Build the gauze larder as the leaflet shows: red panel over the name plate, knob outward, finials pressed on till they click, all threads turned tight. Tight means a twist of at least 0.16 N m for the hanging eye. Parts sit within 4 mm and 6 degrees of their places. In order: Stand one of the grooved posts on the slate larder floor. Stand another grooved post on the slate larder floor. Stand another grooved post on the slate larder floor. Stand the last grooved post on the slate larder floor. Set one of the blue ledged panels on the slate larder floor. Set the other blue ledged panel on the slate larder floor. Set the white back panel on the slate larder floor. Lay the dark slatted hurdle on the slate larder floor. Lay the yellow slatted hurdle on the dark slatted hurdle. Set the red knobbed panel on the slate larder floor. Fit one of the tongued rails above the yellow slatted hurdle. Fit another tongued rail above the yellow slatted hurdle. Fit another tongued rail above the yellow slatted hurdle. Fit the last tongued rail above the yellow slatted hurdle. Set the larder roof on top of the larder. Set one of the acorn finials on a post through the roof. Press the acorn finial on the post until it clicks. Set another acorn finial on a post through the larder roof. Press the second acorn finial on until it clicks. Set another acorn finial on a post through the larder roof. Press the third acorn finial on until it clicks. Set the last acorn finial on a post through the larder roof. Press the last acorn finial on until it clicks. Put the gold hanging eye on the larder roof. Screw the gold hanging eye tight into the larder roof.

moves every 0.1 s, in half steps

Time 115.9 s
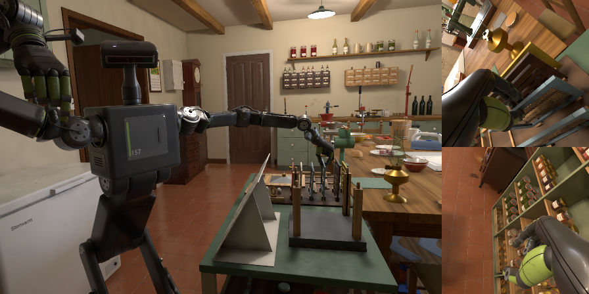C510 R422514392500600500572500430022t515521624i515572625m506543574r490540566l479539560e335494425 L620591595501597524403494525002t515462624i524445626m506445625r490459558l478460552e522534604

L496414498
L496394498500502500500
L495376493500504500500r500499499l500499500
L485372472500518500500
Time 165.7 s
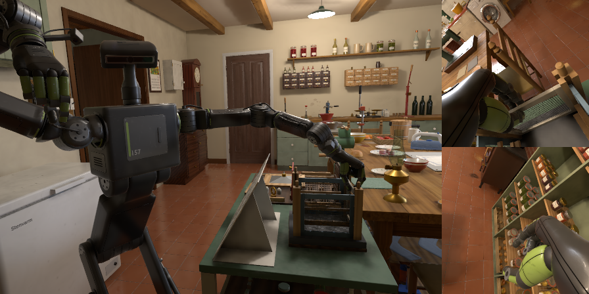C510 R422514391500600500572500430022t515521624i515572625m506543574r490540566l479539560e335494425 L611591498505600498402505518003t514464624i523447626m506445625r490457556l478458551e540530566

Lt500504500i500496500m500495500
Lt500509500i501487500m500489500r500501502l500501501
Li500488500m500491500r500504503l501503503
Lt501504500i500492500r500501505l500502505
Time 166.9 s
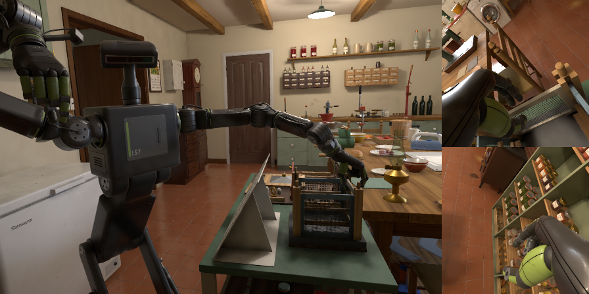C510 R422514391500600500572500430022t515521624i515572625m506543574r490540566l479539560e335494425 L611591498505600498402505518022t515472624i524435626m506434625r490459565l478460558e540530566

L499434502l500501501
L499422502
L497424519
L495436556502498501500
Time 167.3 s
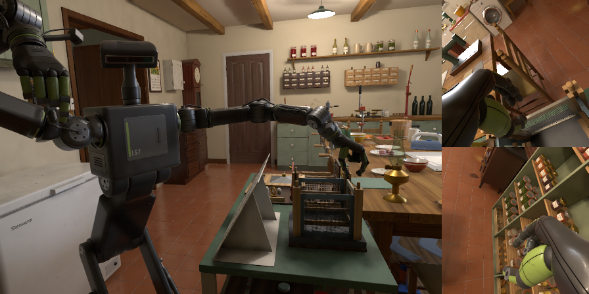C510 R422514391500600500572500430022t515521624i515572625m506543574r490540566l479539560e335494425 L611575500505600498402506518022t515472624i524435626m506434625r490460566l478461559e540525569

L494458592502496501500e481490569
L494482614499494502500e470496586
L494498626499494502500
L492504630501494503500
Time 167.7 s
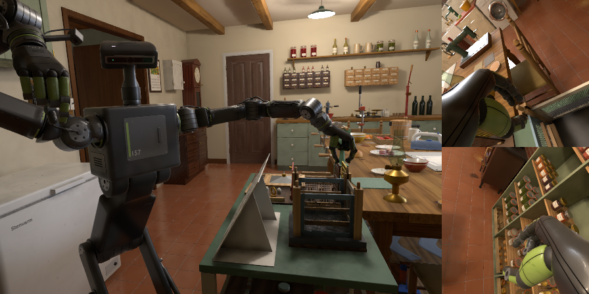C510 R422514391500600500572500430022t515521624i515572625m506543574r490540566l479539560e335495425 L610571522505600498401505514022t515472624i524435626m506434625r490460566l478461559e534525586

L493502628501494503500
L492504627501492503500
L493502625501494503500
L493500625501494503500
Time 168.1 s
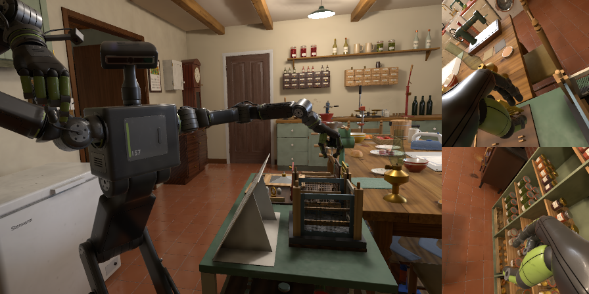C510 R422514391500600500572500430022t515521624i515572625m506543574r490540566l479539560e335494425 L609572550503600499400503509022t515472624i524435626m506434625r490460566l478461559e524530602

L493500628501494503500
L492502627501494503500
L493502625502494501500
L493502625502492501500
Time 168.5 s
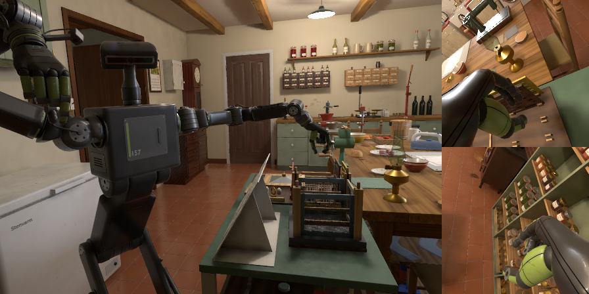C510 R422514391500600500572500430022t515521624i515572625m506543574r490540566l479539560e335494425 L608572577502600499400502505022t515472624i524435626m506434625r490460566l478461559e515533612

L493502621501492503500
L495502613501494503500
L495500595502496501500
L495500570
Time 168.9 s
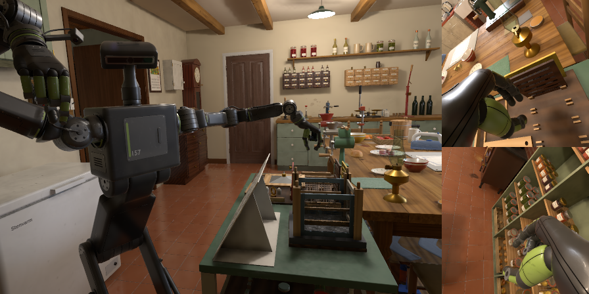C510 R422514392500600500572500430022t515521624i515572625m506543574r490540566l479539560e335494425 L607573599500600500400500500022t515472624i524435626m506434625r490460566l478461559e509535617

L497498544500498500500
L498498517500498500500
hold
hold
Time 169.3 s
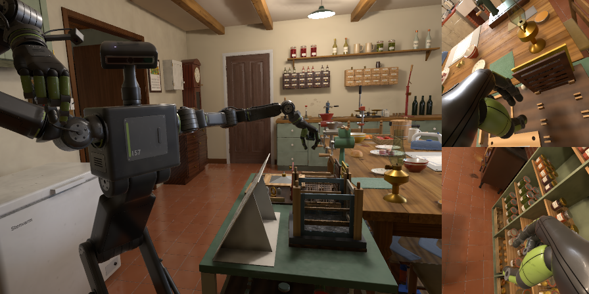C510 R422514392500600500572500430022t515521624i515572625m506543574r490540566l479539560e335494425 L607573607500600500400500499022t515472624i524435626m506434625r490460566l478461559e508535618

L499496497
B498503496
B491512486
B482525471
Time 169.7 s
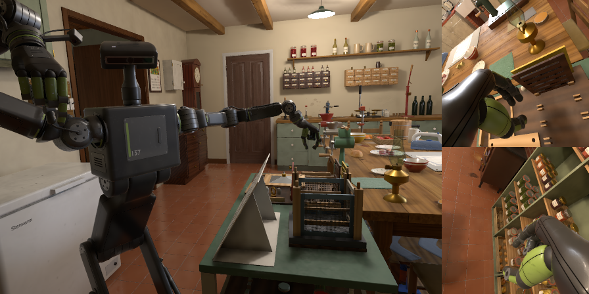C510 R421514392500600500571500430022t515521624i515572625m506543574r490540566l479539560e334494429 L607573606500600500400500500022t515472624i524435626m506434625r490460566l478461559e510535618

B475537458
B470544449
B468548446
B469546448
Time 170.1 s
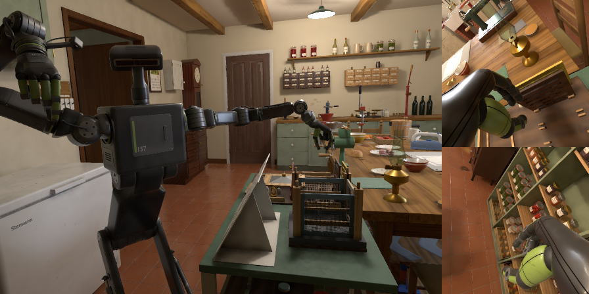C510 R406513416500600499560499420022t515521624i515572625m506543574r490540566l479539560e326494462 L623573600500600500401500515022t515472624i524435626m506434625r490460566l478461559e527535625

B474539455
B481529466
B489516481
hold
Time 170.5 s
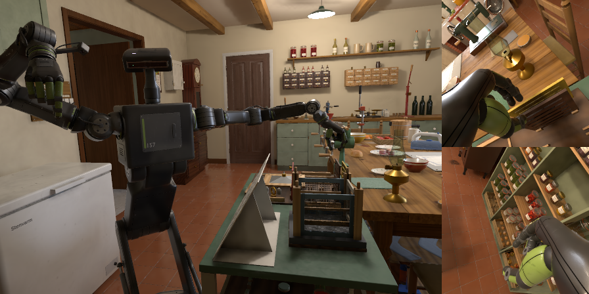C510 R399513434500600499551499414022t515521624i515572625m506543574r490540566l479539560e324495487 L634574594500600499403500525022t515472624i524435626m506434625r490460566l478461559e540535628

hold
hold
hold
hold
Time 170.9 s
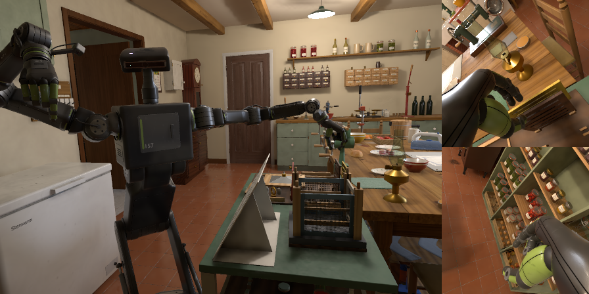C510 R398514431501600500551500414022t515521624i515572625m506543574r490540566l479539560e324495487 L632573592500600500403500525022t515472624i524435626m506434625r490460566l478461559e540535628

hold
hold
hold
hold
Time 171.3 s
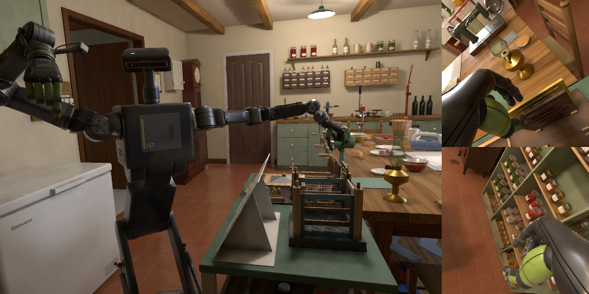C510 R399514433500600500552500414022t515521624i515572625m506543574r490540566l479539560e324494487 L633573593500600500403500525022t515472624i524435626m506434625r490460566l478461559e540535628

hold
L498520499
L498542499
L496546498
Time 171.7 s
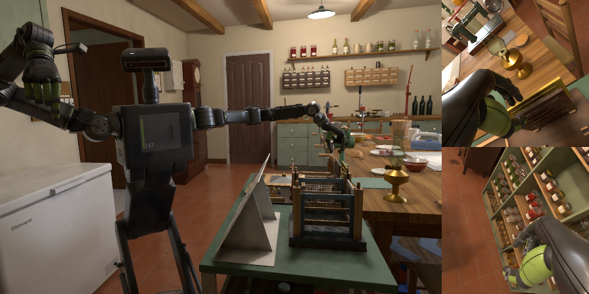C510 R399514432500600500552500414022t515521624i515572625m506543574r490540566l479539560e324494487 L633578593500600500403500525022t515472624i524435626m506434625r490460566l478461559e540536629

L497538496
L497520496
hold
hold
